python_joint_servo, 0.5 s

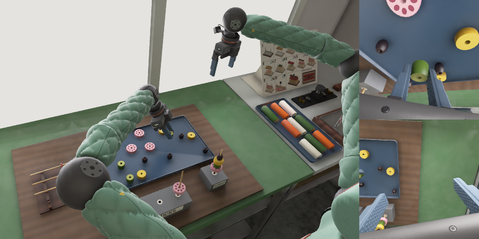R joints 131 50 -112 95 -64 98 -138, 763 -337 1198, 0 0 -100, 0 -100 0, 110. L joints 110 20 -113 86 141 -73 91, 769 -83 959, -39 -32 -86, 63 -78 0, 26. Torso joints 543. Base. Camera 208 533 1809, 48 -56 -67, -68 -72 12
right.servo_j([2.285, 0.879, -1.952, 1.664, -1.125, 1.714, -2.411])
right.gripper.move(0.110)
left.servo_j([1.915, 0.344, -1.968, 1.504, 2.458, -1.273, 1.582])
left.gripper.move(0.026)
torso.move(0.543)
base.move(0.000, 0.000, 0.000)

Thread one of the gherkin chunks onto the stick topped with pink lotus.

right.servo_j([2.284, 0.879, -1.952, 1.662, -1.125, 1.714, -2.412])
left.servo_j([2.026, 0.500, -1.948, 1.703, 2.479, -1.302, 1.644])
left.gripper.move(0.024)
